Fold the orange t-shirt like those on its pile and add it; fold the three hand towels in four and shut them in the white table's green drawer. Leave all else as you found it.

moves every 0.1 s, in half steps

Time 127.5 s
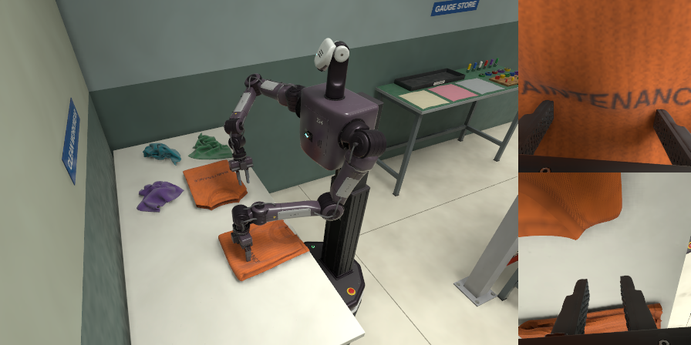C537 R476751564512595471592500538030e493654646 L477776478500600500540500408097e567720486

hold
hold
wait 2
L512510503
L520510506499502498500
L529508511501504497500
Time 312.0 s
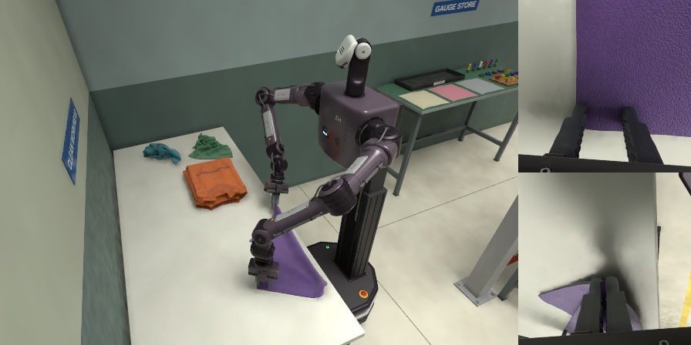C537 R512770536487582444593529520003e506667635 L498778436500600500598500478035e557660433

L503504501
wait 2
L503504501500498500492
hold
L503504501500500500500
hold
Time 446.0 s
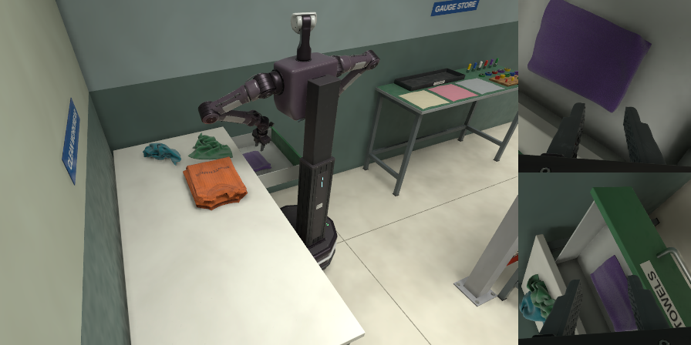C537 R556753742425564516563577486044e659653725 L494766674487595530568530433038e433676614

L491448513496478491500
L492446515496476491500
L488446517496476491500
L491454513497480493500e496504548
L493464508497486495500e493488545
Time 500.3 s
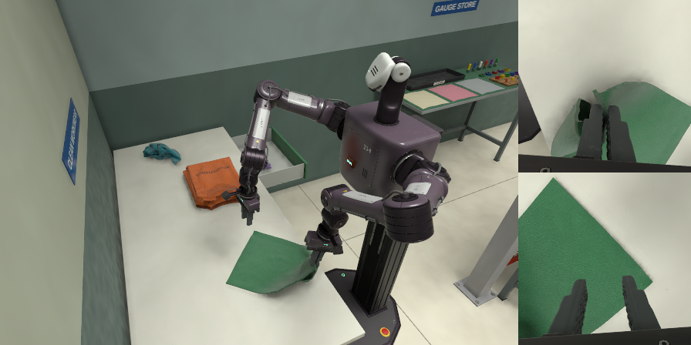C537 R482729476492600496451499587034e507624542 L542731425475596489404474494004e580624374

hold
hold
R503504501 L503504501
R503518501e499522494 L503518501e500520500
R503534501e500540496 L503534501e502538499
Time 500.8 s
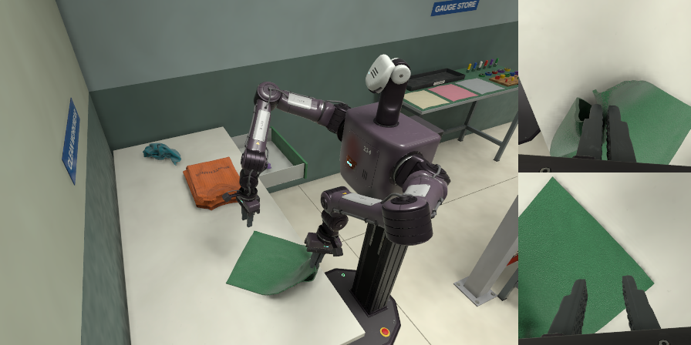C537 R483732476492600496451499587034e506625542 L542734425475596489404474494004e579626374

R501546502e498550496 L501544502e500548500
R500548500e497548495 L500548500e497548499
R503546501e497546495 L503546501e497546499
R503534501e500540496 L503534501e502538499
R504518503e502528499 L503518501e504524500
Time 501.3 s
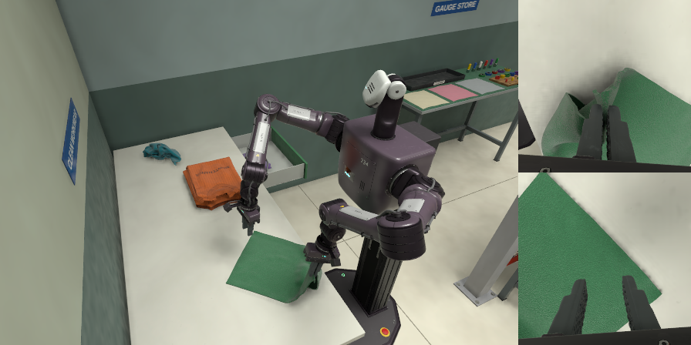C537 R482744476492600496451499587034e506638542 L542746424475596489404474494004e579638374

hold
hold
R502498499
hold
hold
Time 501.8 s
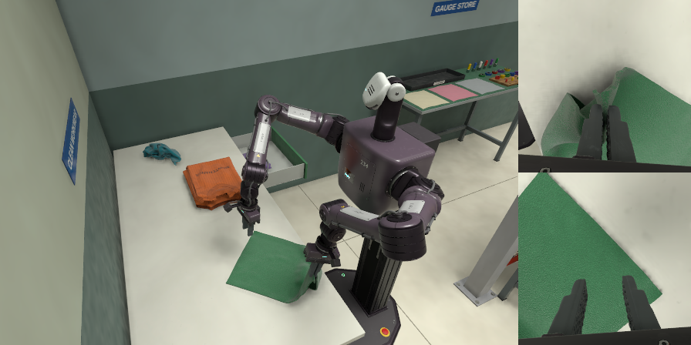C537 R482744476492600496451499587034e507639542 L542746425475596489404474494004e580639374

hold
R498504486500494500500
R494510468501486497500
R488516450503478496500
R484522437505474496500
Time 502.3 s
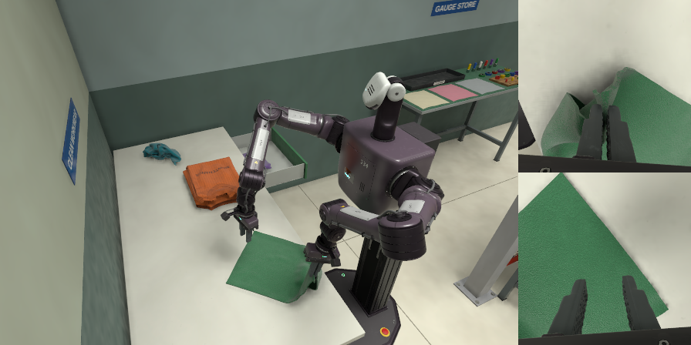C537 R480747468495600497441499581034e506640535 L542746425475596489404474494004e580639374

R483524435505470496500e498534421
R484524441503470496500e502540424
R486526451503472496500e507536430
R486528456503470496500e512540431
R486532456501470497500e513550434
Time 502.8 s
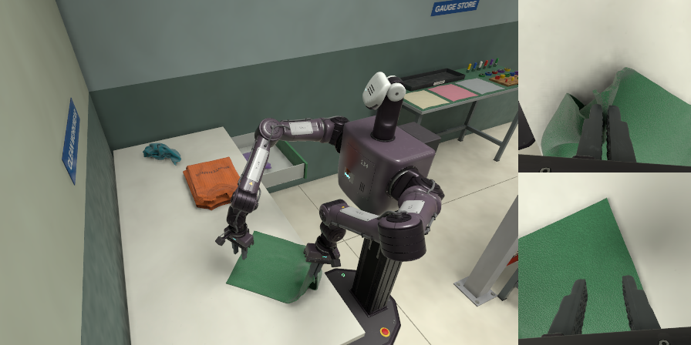C537 R475754453500600500420500560034e507650515 L542746424475596489404474494004e580639374

R485540454502470499500e520560429
R483550455500470500500e528568427
R486554460500472500500e534576427
R490544474499476503500e532568445
R496532486499484503500e527552463 L502498504
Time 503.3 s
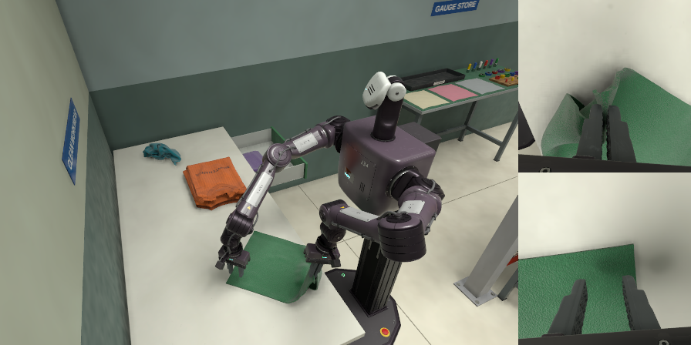C537 R471767442500600500408500538034e514667498 L542746424475596489404474494004e580639374

R498516501498492501500
R502504504
hold
hold
hold
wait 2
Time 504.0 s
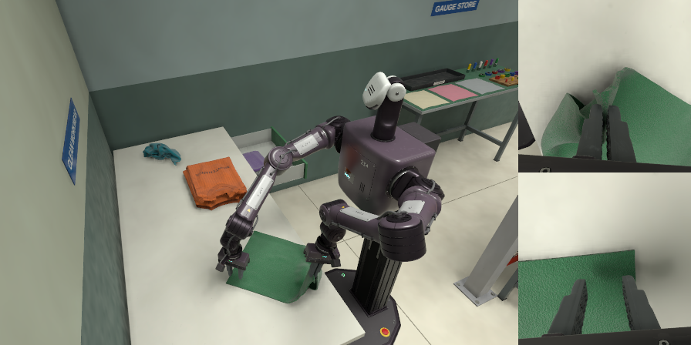C537 R471769441500600500407500536034e515669496 L542746424475596489404474494004e580639374

R505498506
hold
hold
hold
R499514503
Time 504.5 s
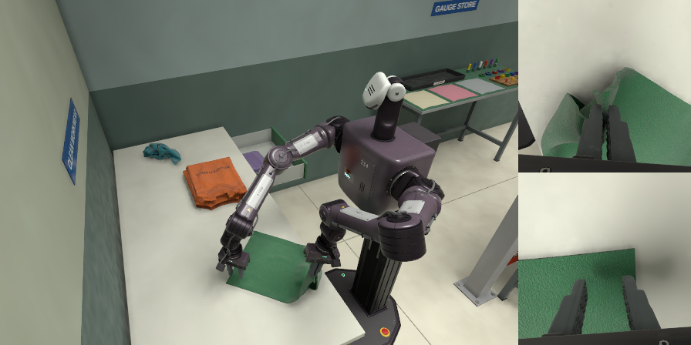C537 R471769442500600500407500536034e515669497 L542746424475596489404474494004e580639374

R494530501502500499500
R493536499
R494530496
R498516501499500503500
hold
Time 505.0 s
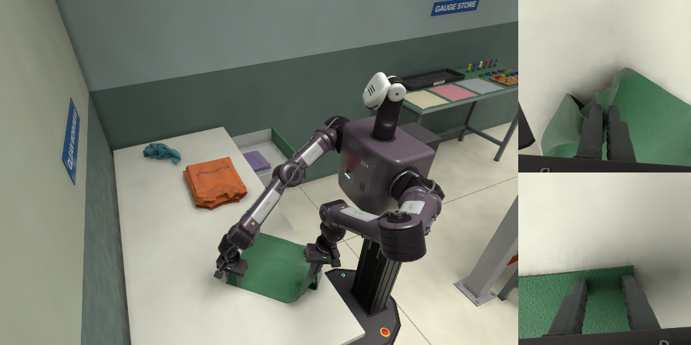C537 R469777440500600501407500536034e523680488 L542746424475596489404474494004e580639374

hold
hold
hold
hold
hold
R505496506
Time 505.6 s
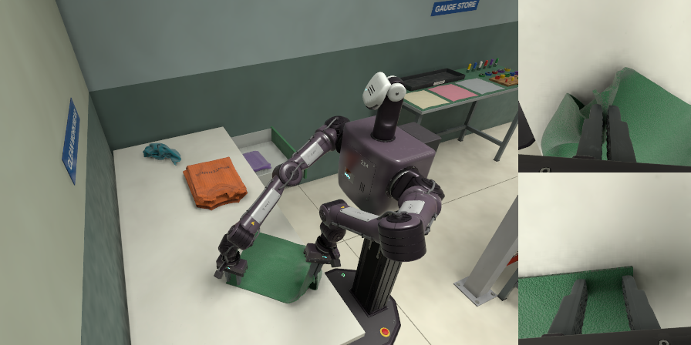C537 R468777440500600500407500536034e523680489 L542746424475596489404474494004e580639374

hold
R505496506
hold
hold
R505498506
R505502506
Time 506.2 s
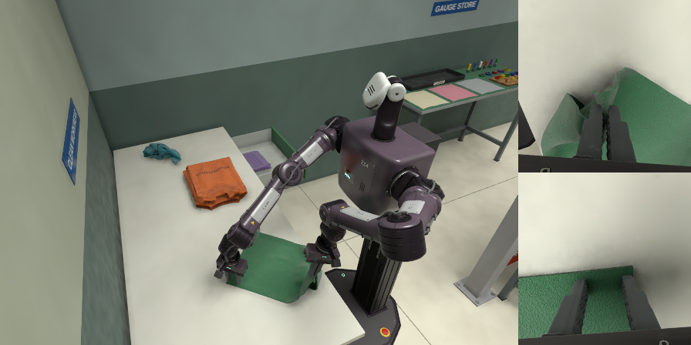C537 R468777441500600500407500536034e523680489 L542746424475596489404474494004e580639374

R505504506
R507504506
R505504506
hold
hold
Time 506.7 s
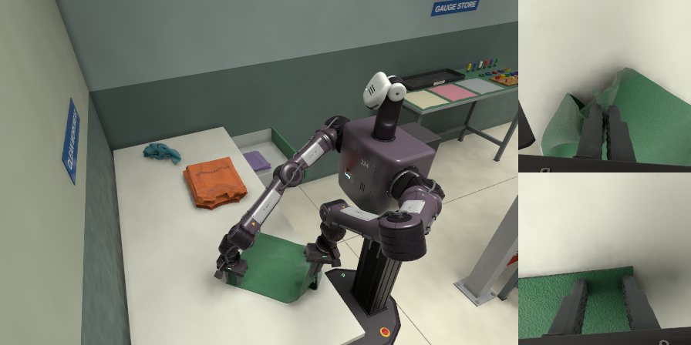C537 R468778441500600500407500536034e524681488 L542746424475596489404474494004e580639374

R505504506
hold
hold
R505504506500500500492
hold
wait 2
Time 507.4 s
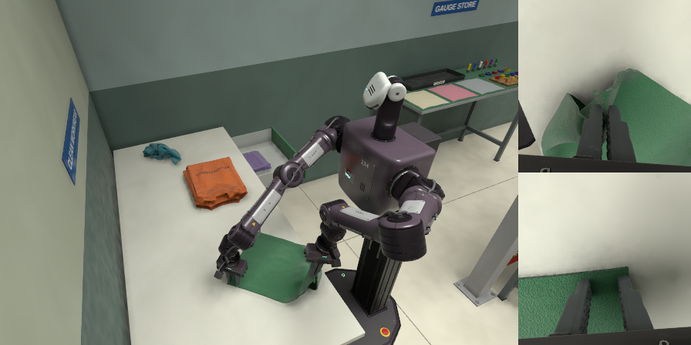C537 R468778441500600500407500536026e524681488 L542746424475596489404474494004e580639374

R505504506500500500497
hold
R505504506500500500493
hold
hold
hold
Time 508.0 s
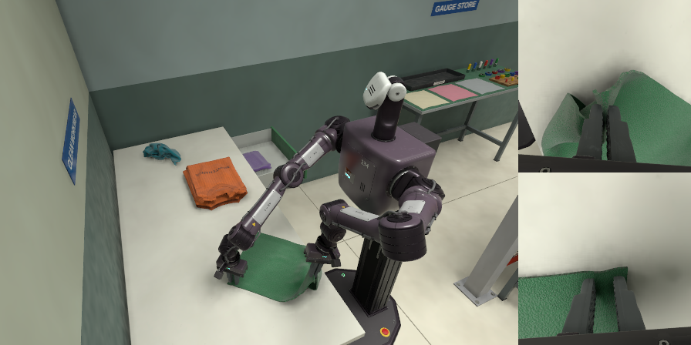C537 R468778440500600500407500536017e524681488 L542746424475596489404474494004e580639374

R507502506500500500493
hold
R505504506500500500496
hold
R506504508500500500497
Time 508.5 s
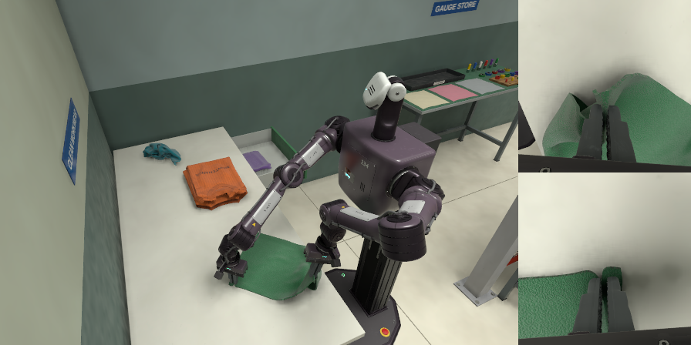C537 R468778440500600501407500536005e524681488 L542746424475596489404474494004e580639374

hold
hold
hold
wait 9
R504494514499504503500 L500494500497506499500
R506480522497508504500 L499486498496514500500
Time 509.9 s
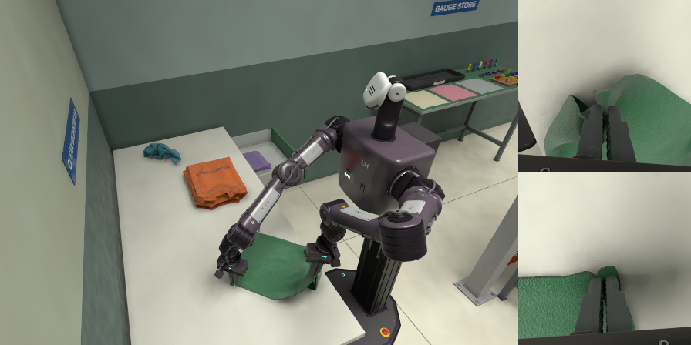C537 R469777441499600500408499538003e523680489 L542745424474596489403474497004e580639374

R505458529497512504500 L496478495493524499500
R502438532496514506500 L492470493490530498500
R503432534495516509500 L489466490490532498500
R505432533494516507500 L483466488490532498500
R502434532494516507500 L480466485490532498500e522494490
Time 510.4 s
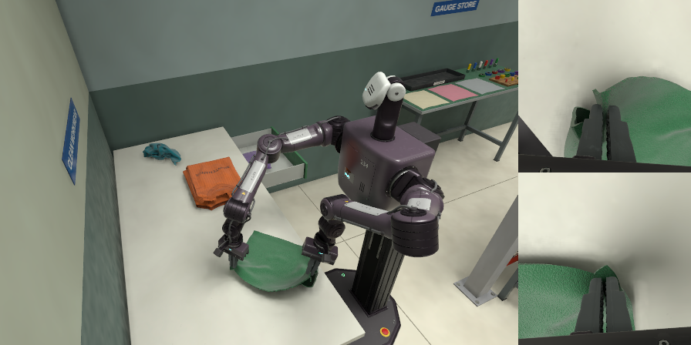C537 R468760449492600496414495551003e507665512 L538737421473596488406477526004e585634373

R498434534494516507500 L479464483490530498500e524504484
R497434537494516507500 L476462482489530501500
R496434539493516510500 L474462483487530501500
R495436540491518513500 L470462483486526504500
R493438541489518514500 L466460483486524507500
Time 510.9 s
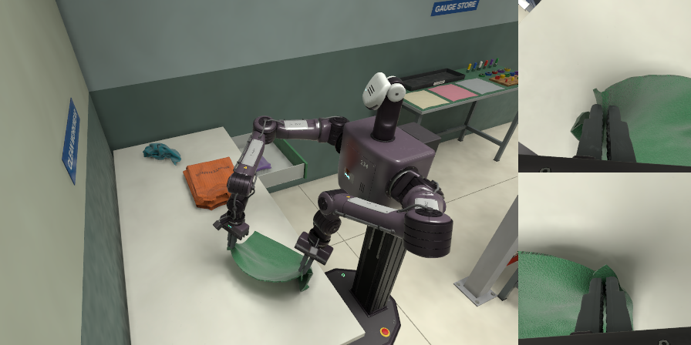C537 R467744458482598492423491563003e503656531 L531728416469594486416480550004e591632371

R491438542488518512500 L462460480486524507500
R488438541488518512500 L461458478486524507500
R488438541487518515500 L459460477486522507500
R491438542487516515500 L456460477486522507500e506484504
R491436542487518515500 L454458477486524507500e505484506
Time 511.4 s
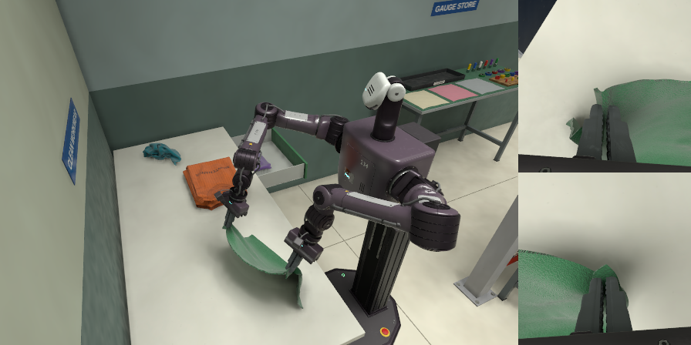C537 R463726470466592483437490577003e505650551 L518716409459589481432484572004e593628372

R490436540487520515500 L454456477484524508500
R491438537487520515500 L454456477483524510500
R491440533486518518500e518482542 L454456477483524510500
R490436531484516518500 L451456476483520510500
R490432531482514517500 L449452475482518513500
